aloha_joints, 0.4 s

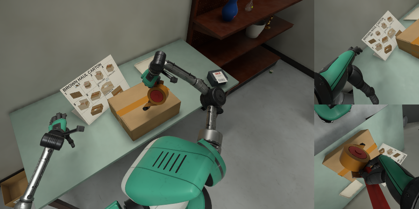R joints 115 53 -67 95 88 -108 -63, 518 -285 383, 44 -58 -69, 4 78 -63, 0, tips 35 45 120, 23 59 125, 3 51 124, -12 49 119, -27 52 108. L joints 118 66 -87 114 76 -67 44, 550 204 303, 18 -9 -98, -97 17 -19, 96, tips 15 36 106, 21 -130 107, 4 -130 108, -13 -131 104, -31 -125 84. Torso joints 216. Base. Camera -52 124 1104, 48 -36 -80, -59 -81 1
[2.056, 1.149, -1.514, 1.991, 1.327, -1.162, 0.763, 1.00, 0.015, 0.036, 0.106, 0.021, -0.130, 0.107, 0.004, -0.130, 0.108, -0.013, -0.131, 0.104, -0.031, -0.125, 0.084, 2.014, 0.919, -1.176, 1.656, 1.542, -1.881, -1.095, 0.00, 0.035, 0.045, 0.120, 0.023, 0.059, 0.125, 0.003, 0.051, 0.124, -0.012, 0.049, 0.119, -0.027, 0.052, 0.108, 0.216, 0.000, 0.000, 0.000]

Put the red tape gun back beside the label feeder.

[2.056, 1.148, -1.514, 1.992, 1.326, -1.162, 0.764, 1.00, 0.015, 0.036, 0.106, 0.021, -0.130, 0.107, 0.004, -0.131, 0.108, -0.013, -0.130, 0.105, -0.030, -0.125, 0.084, 2.015, 0.918, -1.175, 1.651, 1.545, -1.885, -1.096, 0.00, 0.021, 0.069, 0.107, 0.020, 0.038, 0.116, 0.004, 0.043, 0.120, -0.012, 0.049, 0.119, -0.027, 0.052, 0.108, 0.216, 0.000, -0.039, 0.021]
